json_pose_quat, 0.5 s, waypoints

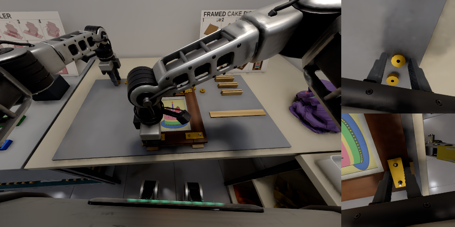R 281 59 56, 0 0 -100, -100 -9 0, 23. L 608 305 30, 0 0 -100, 100 9 0, 40. Base. Head 2 53. Camera 114 3 408, 60 2 -80, 4 -100 0
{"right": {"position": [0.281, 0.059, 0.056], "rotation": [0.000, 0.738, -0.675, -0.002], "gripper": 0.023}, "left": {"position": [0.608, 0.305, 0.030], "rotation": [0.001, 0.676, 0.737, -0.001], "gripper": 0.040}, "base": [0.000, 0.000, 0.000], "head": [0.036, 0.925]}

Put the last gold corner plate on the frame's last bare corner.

{"right": {"gripper": 0.036}, "left": {"position": [0.608, 0.305, 0.025], "rotation": [0.001, 0.676, 0.737, 0.000], "gripper": 0.000}, "head": [0.035, 0.923]}
